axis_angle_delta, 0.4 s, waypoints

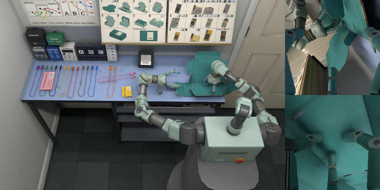R 565 -30 815, 5 0 -100, -51 86 -2, 45, tips 0 -31 145, 28 14 143, -26 15 145. L 549 222 898, 1 -98 -20, 0 20 -98, 116, tips 0 68 146, 56 -32 147, -56 -33 147. Base. Camera -622 443 2421, 57 1 -82, 1 -100 -1

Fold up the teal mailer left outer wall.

right position: 0.0 -0.2 -1.4; rotation: -0.03 -0.47 0.88 0.6; gripper: 5.5; thumb: 0.0 -0.5 0.2; index: 0.2 0.4 0.4; middle: -0.4 0.3 0.1
left position: 0.2 -2.0 0.4; rotation: -1.00 -0.04 0.01 7.2; gripper: 11.0; thumb: 0.0 -0.8 0.1; index: 0.0 0.0 -0.1; middle: 0.0 0.0 0.0
base: 0.0 0.0 0.0
